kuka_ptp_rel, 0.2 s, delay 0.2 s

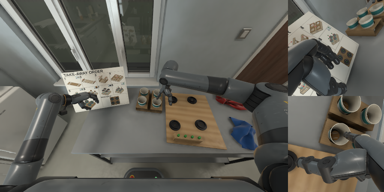R joints 67 54 -72 103 74 -86 2, 547 -180 158, -23 -62 -75, 44 63 -65, 61, tips 83 15 105, 34 144 95, 6 40 64, -13 38 59. L joints -5 37 14 114 72 -72 -32, 508 341 134, 13 -21 -97, -77 60 -23, 44, tips 17 -17 124, 26 -77 124, 6 -77 124, -15 -77 121. Torso joints 741. Base. Head 0 49. Camera 129 0 654, 66 0 -75, 0 -100 0

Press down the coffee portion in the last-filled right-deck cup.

R: PTP_REL {A1 0.24, A2 -0.01, A3 -0.32, A4 0.83, A5 0.80, A6 -0.88, A7 8.81}
R: GRIP(60.8)
L: PTP_REL {A1 0.01, A2 -0.02, A3 -0.02, A4 -0.07, A5 0.00, A6 0.03, A7 -0.06}
L: GRIP(43.8)
